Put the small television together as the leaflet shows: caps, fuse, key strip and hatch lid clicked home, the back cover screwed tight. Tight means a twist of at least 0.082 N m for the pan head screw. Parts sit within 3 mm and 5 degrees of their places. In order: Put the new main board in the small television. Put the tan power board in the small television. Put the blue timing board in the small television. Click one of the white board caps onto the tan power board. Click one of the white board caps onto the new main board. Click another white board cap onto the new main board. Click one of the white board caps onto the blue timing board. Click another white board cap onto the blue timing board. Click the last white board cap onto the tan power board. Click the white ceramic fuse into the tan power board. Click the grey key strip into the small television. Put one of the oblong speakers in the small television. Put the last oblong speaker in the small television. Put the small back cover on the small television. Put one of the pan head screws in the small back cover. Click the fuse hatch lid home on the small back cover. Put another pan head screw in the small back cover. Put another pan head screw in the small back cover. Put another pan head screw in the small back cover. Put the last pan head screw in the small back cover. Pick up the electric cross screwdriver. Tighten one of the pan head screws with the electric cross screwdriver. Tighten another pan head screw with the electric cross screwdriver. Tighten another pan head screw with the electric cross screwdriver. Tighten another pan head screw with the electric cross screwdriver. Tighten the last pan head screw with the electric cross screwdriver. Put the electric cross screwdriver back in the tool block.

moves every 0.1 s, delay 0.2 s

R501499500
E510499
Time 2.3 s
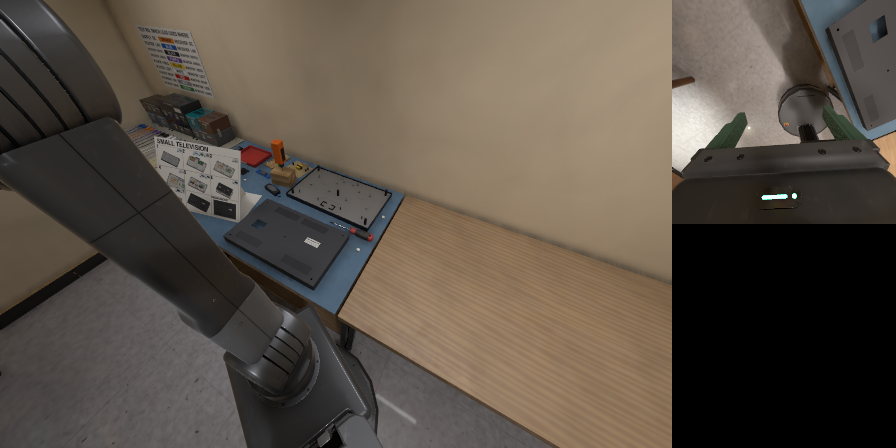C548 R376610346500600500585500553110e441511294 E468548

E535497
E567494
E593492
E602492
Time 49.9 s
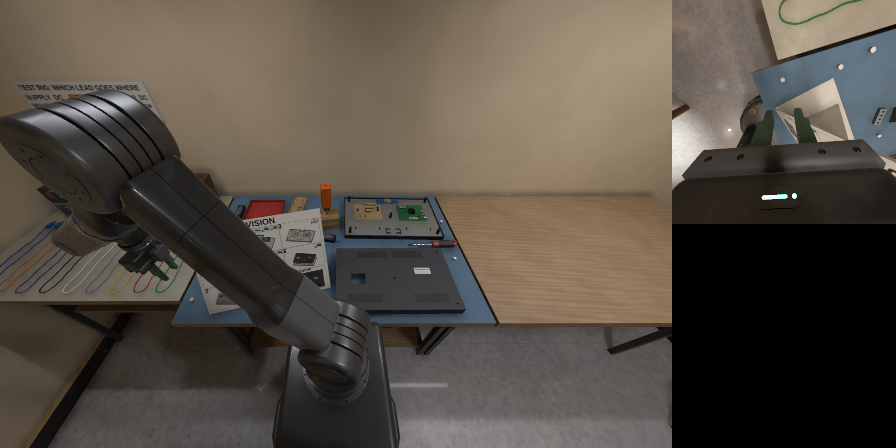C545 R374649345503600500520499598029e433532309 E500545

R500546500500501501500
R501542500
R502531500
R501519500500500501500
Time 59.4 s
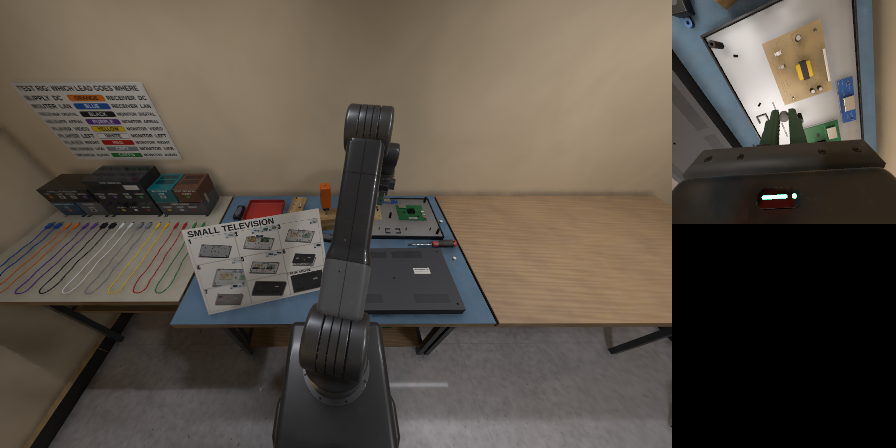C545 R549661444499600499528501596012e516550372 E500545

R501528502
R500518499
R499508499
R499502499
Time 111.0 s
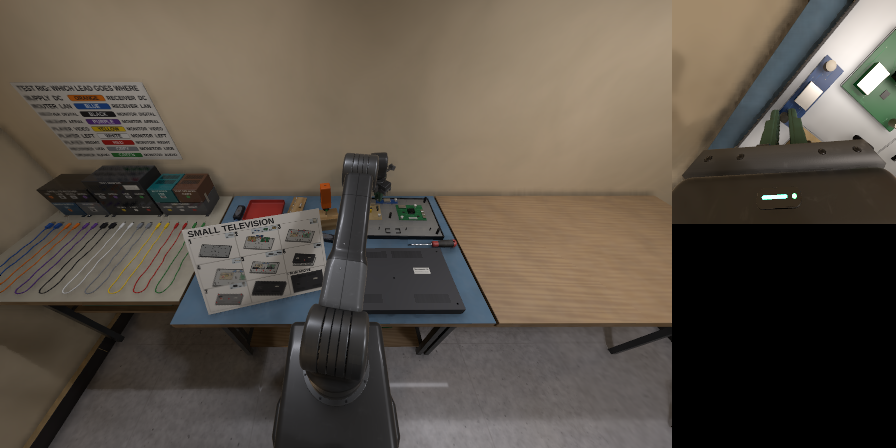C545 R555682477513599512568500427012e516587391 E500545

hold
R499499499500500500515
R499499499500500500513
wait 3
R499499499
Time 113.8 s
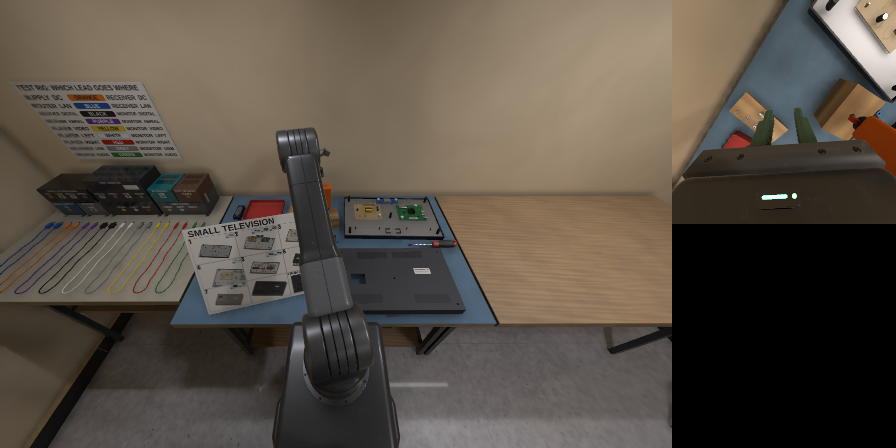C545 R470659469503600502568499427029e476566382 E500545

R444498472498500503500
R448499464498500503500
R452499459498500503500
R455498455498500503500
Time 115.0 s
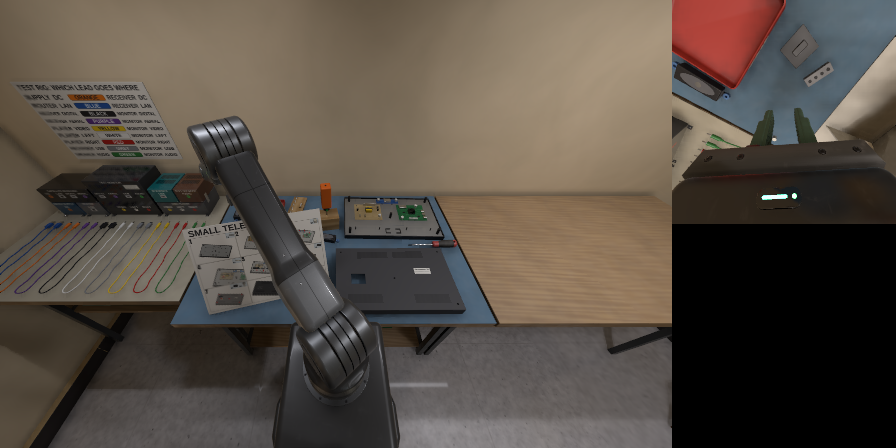C545 R402661420493599493568500427029e444551357 E500545

R450522473498500502500
R455522478498500502500
R462519483498500503500
R474512489
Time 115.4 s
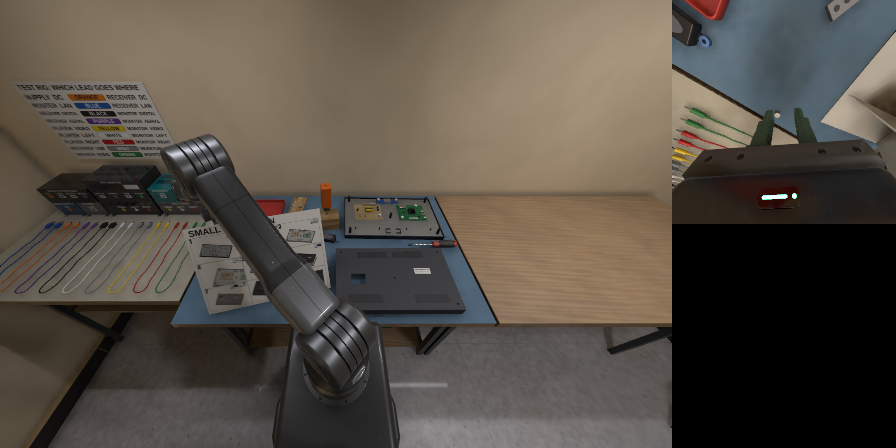C545 R380671408490599490568500427029e432558351 E500545

R485507493
R494502496
hold
R501499499
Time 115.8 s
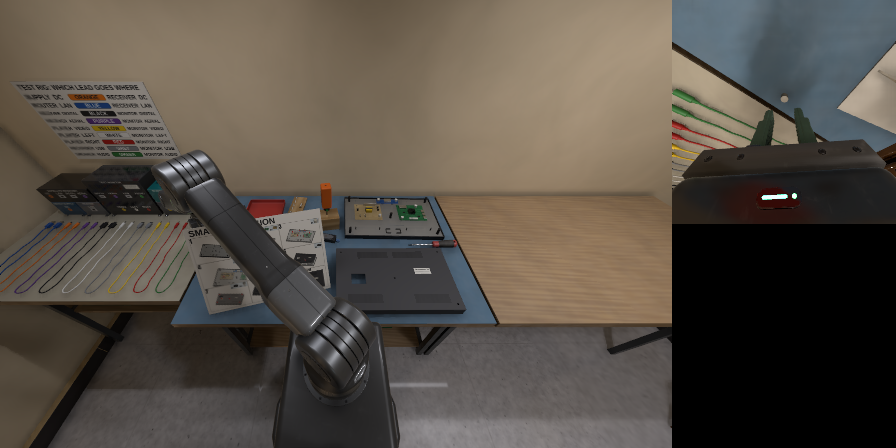C545 R369676403488599488569500427029e425566350 E500545

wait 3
R502499500
R503499500
hold
hold
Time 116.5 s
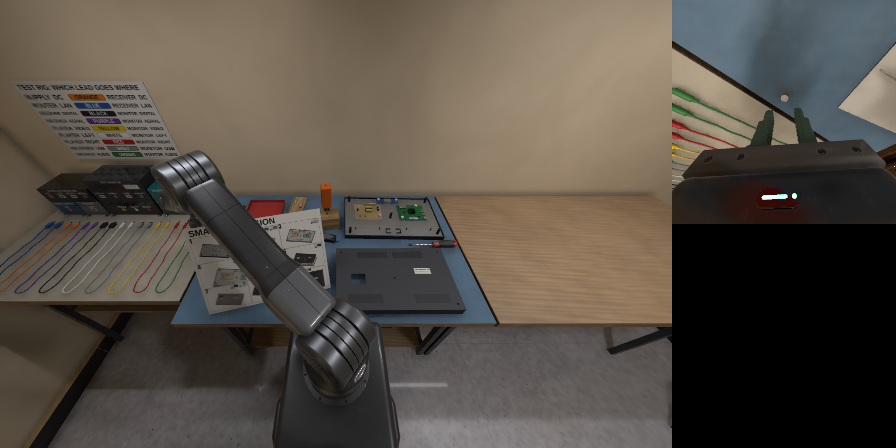C545 R369676403487599488569500427029e425566350 E500545

hold
R501502499
R502507498
R502514498
R501518499
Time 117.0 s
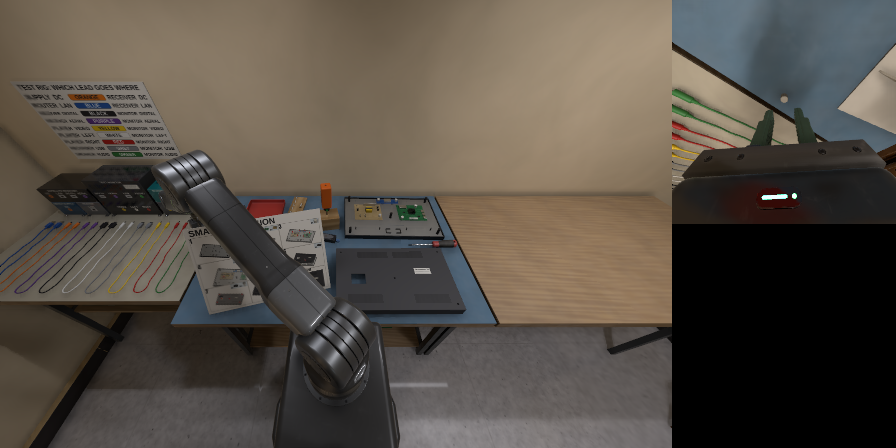C545 R369677404487599488569500427029e425566350 E500545

R501518499
R501515499
R501510499
R500504499
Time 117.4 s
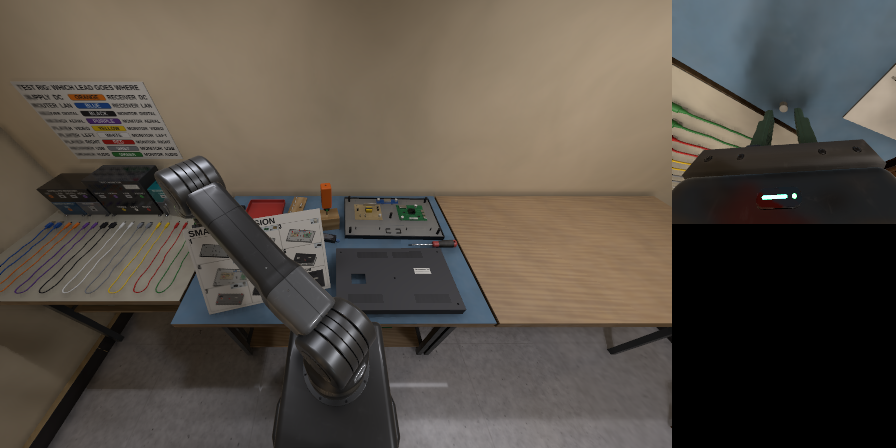C545 R370684403488599488569500427029e423570351 E500545

R501501499
hold
hold
R501499500500500500471
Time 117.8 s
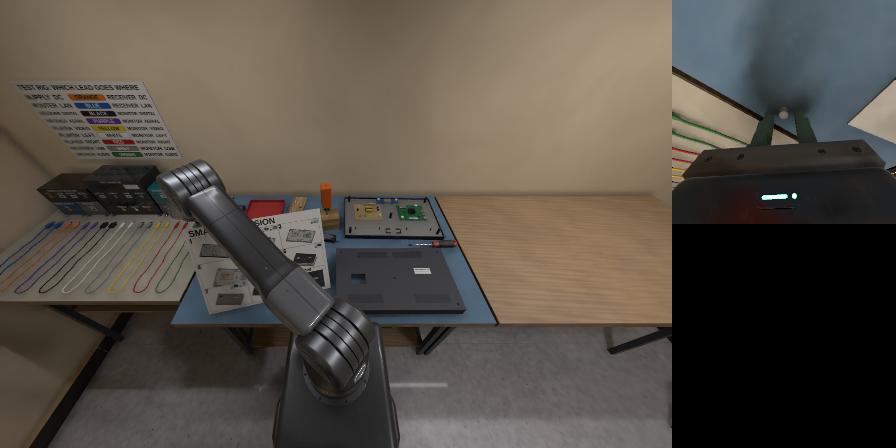C545 R370688403487599488569500427029e422572352 E500545

hold
hold
hold
hold
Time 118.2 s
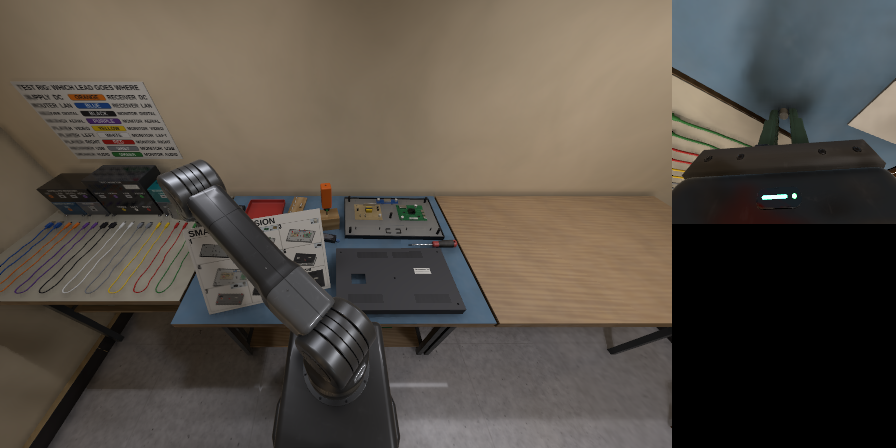C545 R370688403487599488569500427012e422572352 E500545

hold
R500495499
R500490499
R501484499
R502480499
R501482499
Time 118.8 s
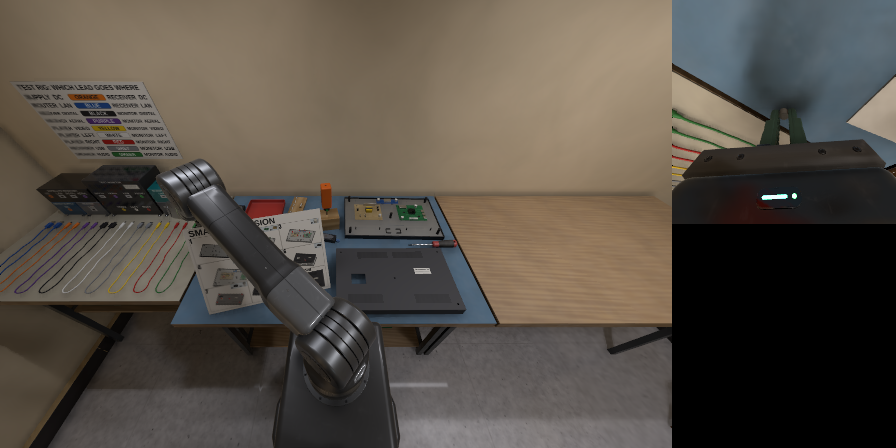C545 R370686403487599488569500427012e423571352 E500545

R501489499
R500494499
hold
hold
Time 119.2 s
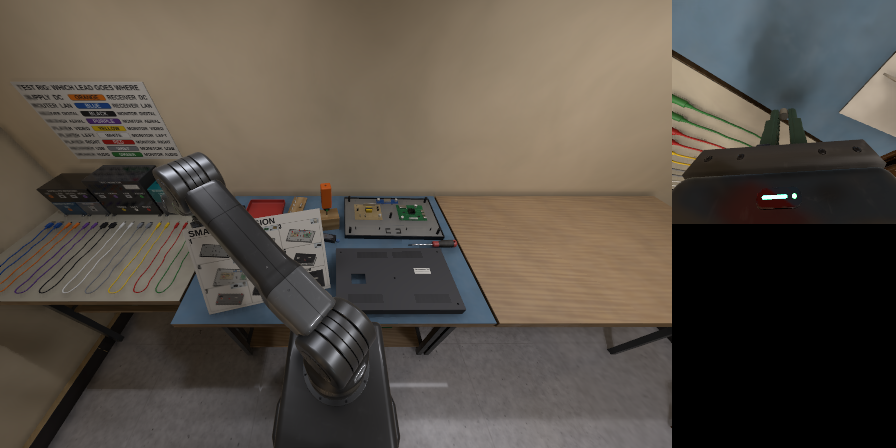C545 R370679403488599488569500427012e424567350 E500545

hold
R506496501
R512491504
R522484509
R531480514
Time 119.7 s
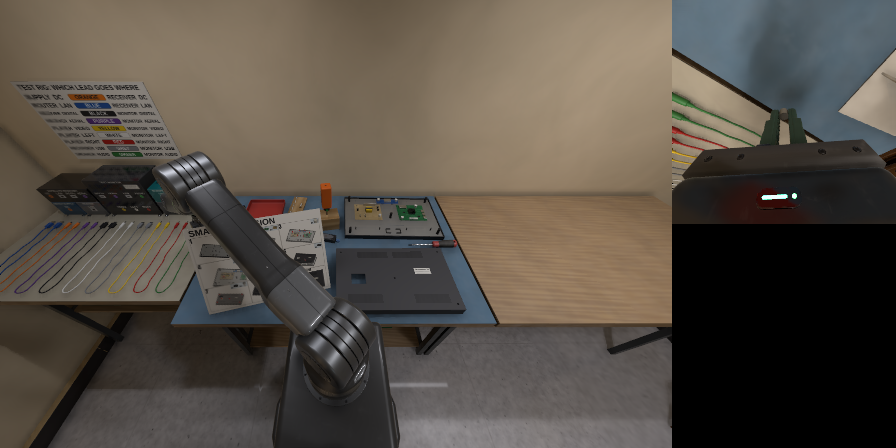C545 R371678403488599488569500427012e425566350 E500545

R540476521
R546477527
R548481534
R547486538
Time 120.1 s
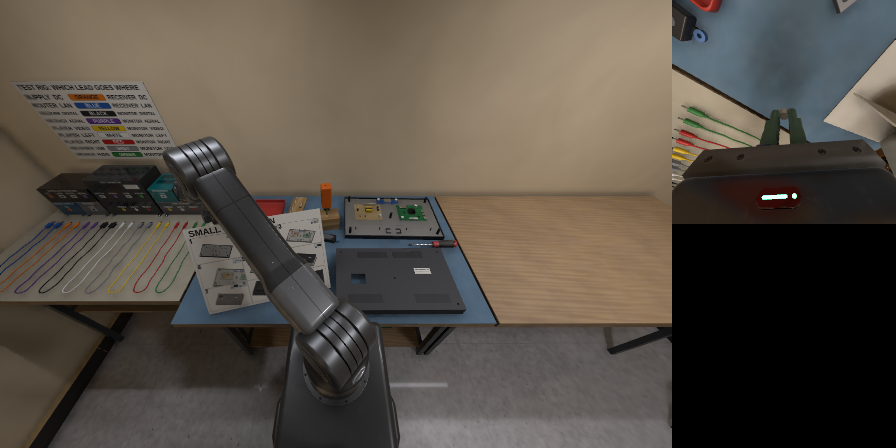C545 R386669412487598488568500427012e436557355 E500545

R544492542
R543497544500500500500
R542499545
R542499545
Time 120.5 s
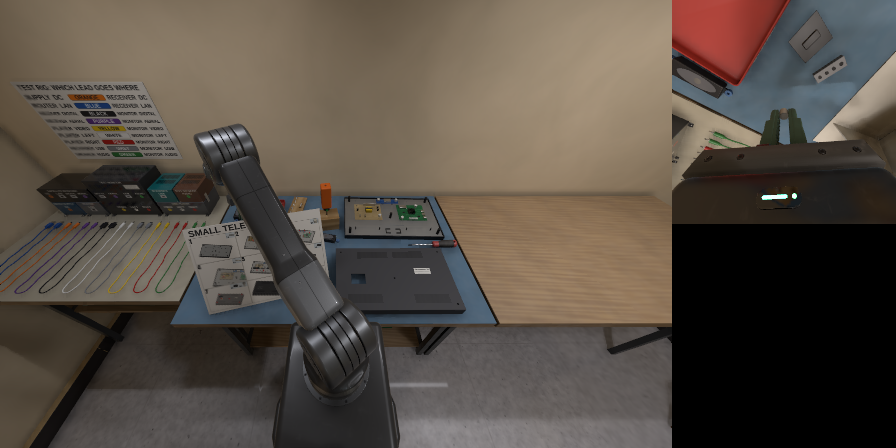C545 R404664427487598488569500427012e445557362 E500545

R544499544
R546499542
R549499537
R553500531
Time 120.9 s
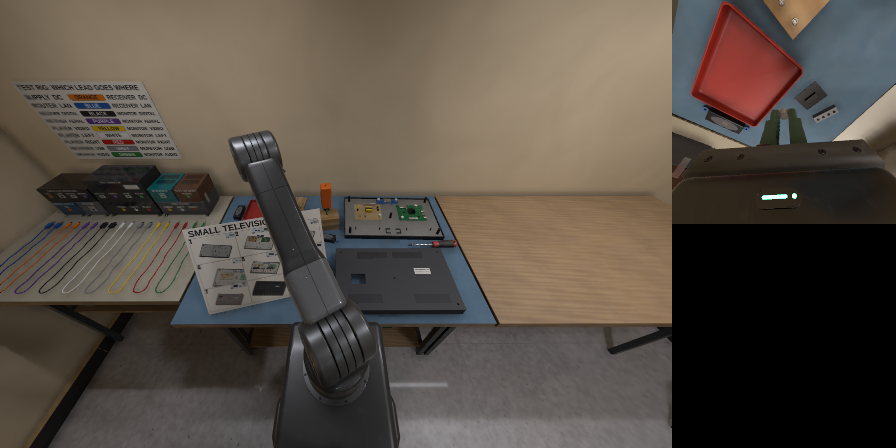C545 R423664447487598488569500427012e454566374 E500545

R557500523
R560499515
R562499509
R563499505
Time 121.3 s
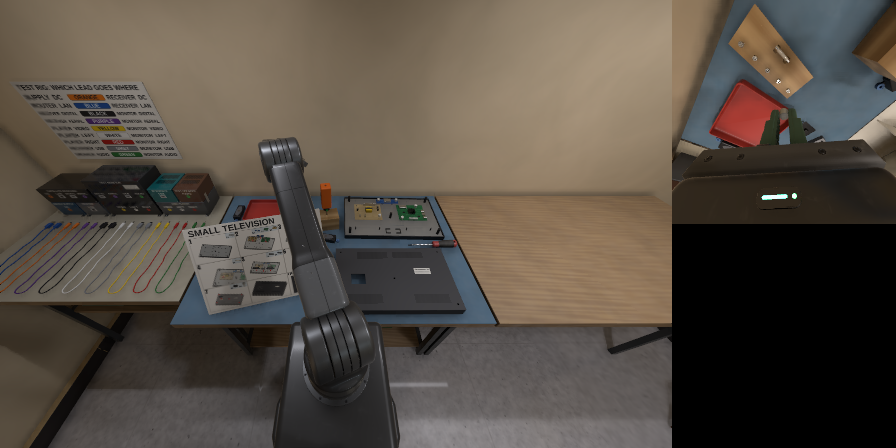C545 R446664461487598488569500427012e466572382 E500545

R563499503
R562499502
R562499502
R562499502
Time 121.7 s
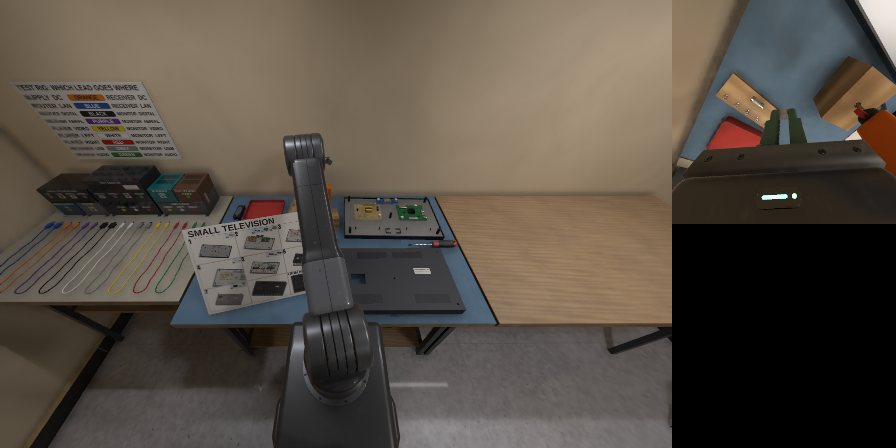C545 R477664464487598488568500427012e484570385 E500545

R562499502
R562500502
R558505502
R551511501
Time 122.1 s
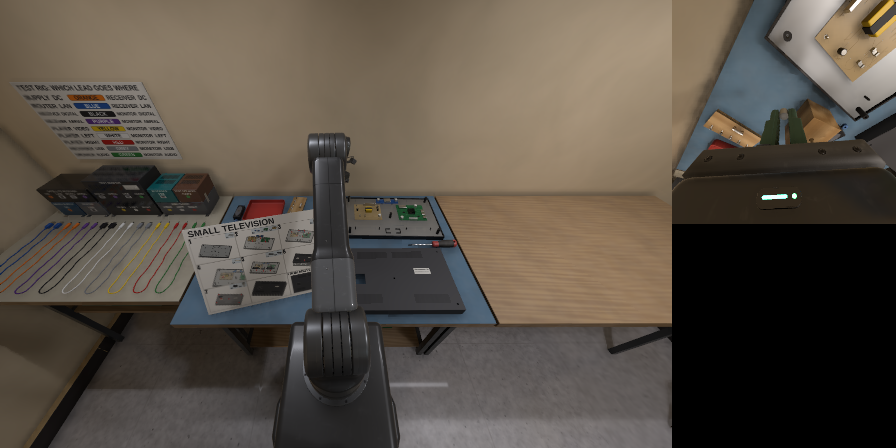C545 R501664465487598488568500427012e495571387 E500545

R535520501
R519525500
R507522500
R502514499
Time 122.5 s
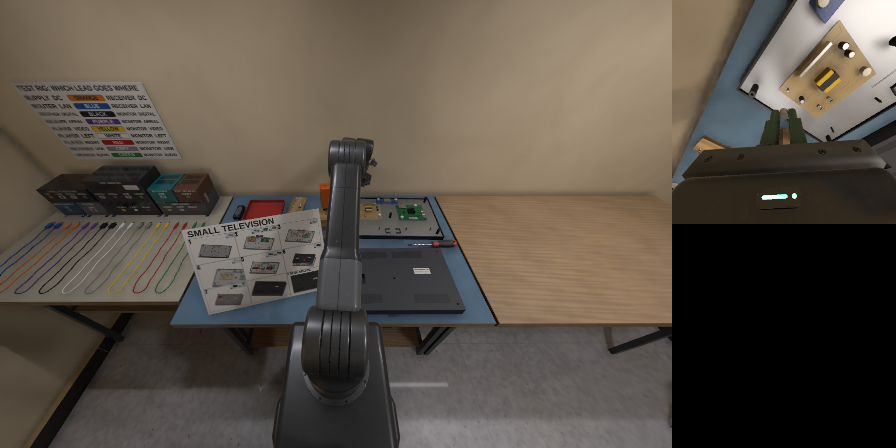C545 R523670466487598488569500427012e507578389 E500545

R500507499
hold
hold
hold
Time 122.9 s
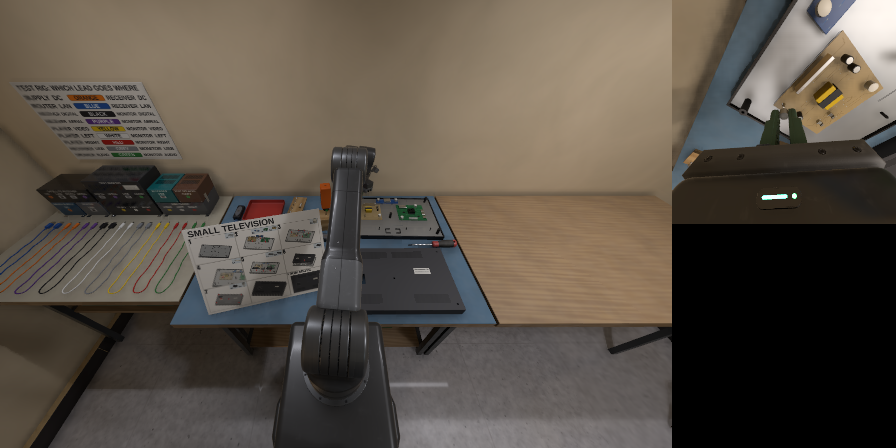C545 R525677466487598488569500427012e508582391 E500545

hold
hold
R498499498
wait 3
R500502499
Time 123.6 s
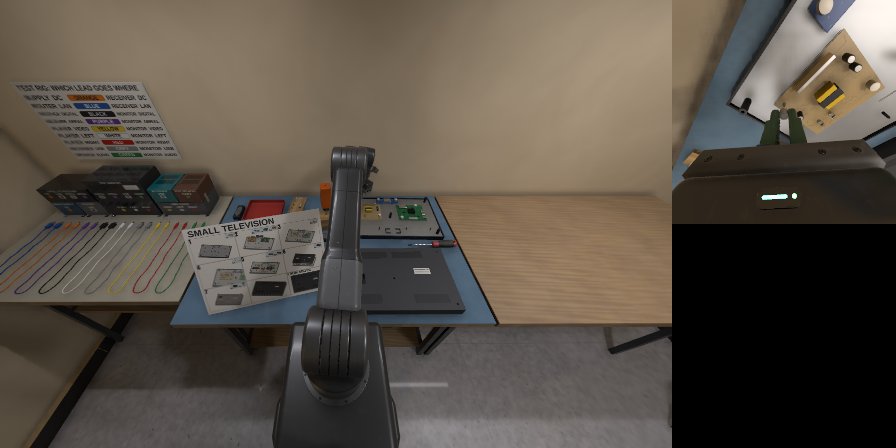C545 R525677466487598488569500427012e508582391 E500545

R501506499
R501508499
R500508499
R499507499
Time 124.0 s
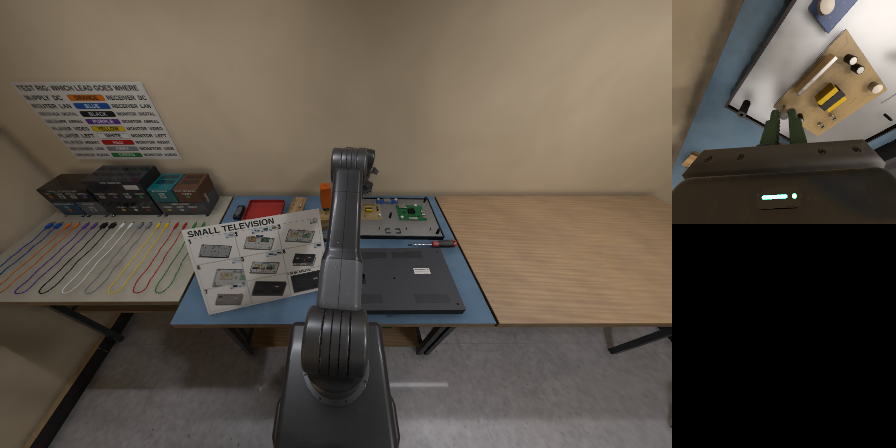C545 R525679466487598488569500427012e508583391 E500545

R499507499
R500506499
R500508499
hold
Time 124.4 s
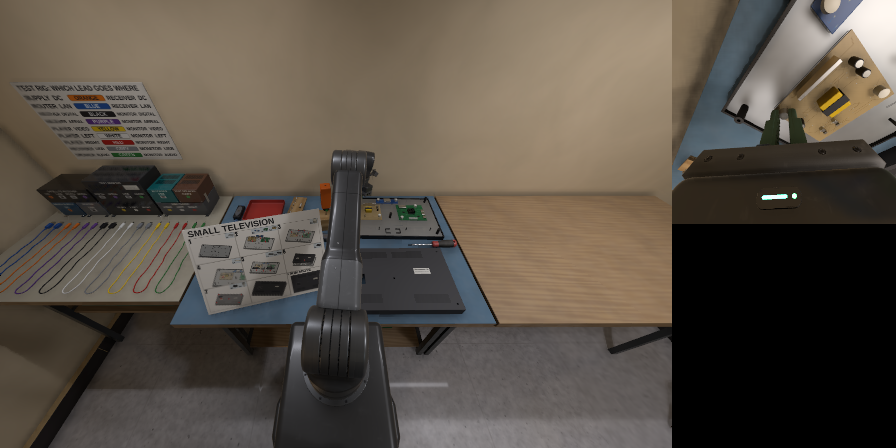C545 R525682466487598488569500427012e508585392 E500545

hold
R499505499
R499503499
R499501499
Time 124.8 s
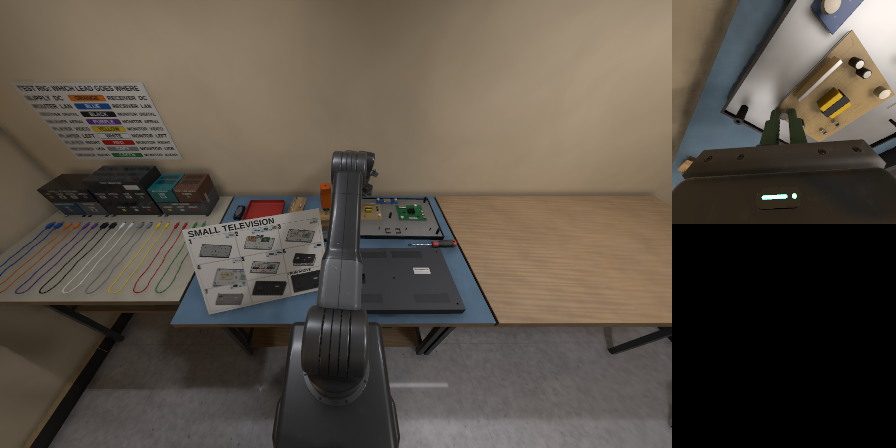C545 R525682466487598488569500427012e508586392 E500545

R500500499
R500499499
hold
hold
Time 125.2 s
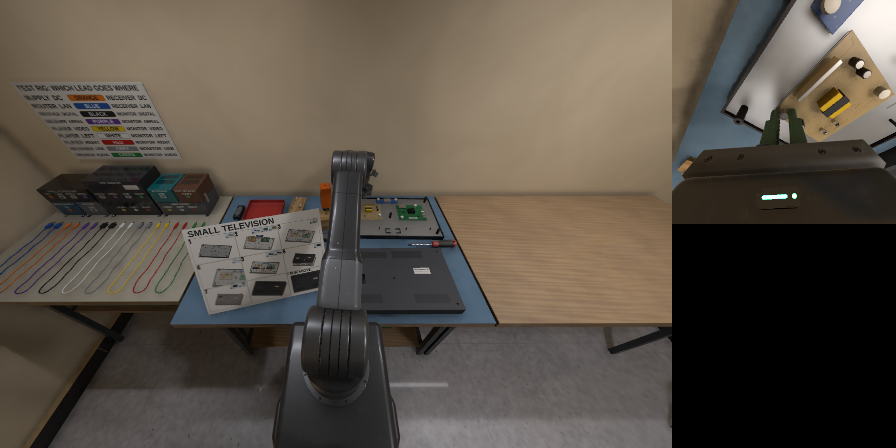C545 R525682466487598488569500427012e508585392 E500545

R499499499500500500514
R499499499500500500513
hold
hold
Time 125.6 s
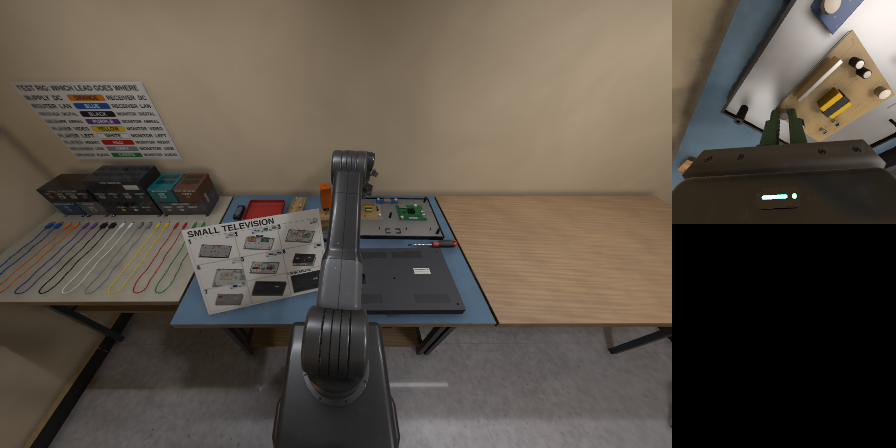C545 R525682466487598488569500427012e508585392 E500545

R500499499
hold
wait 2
R500493499
R499486499500500499515
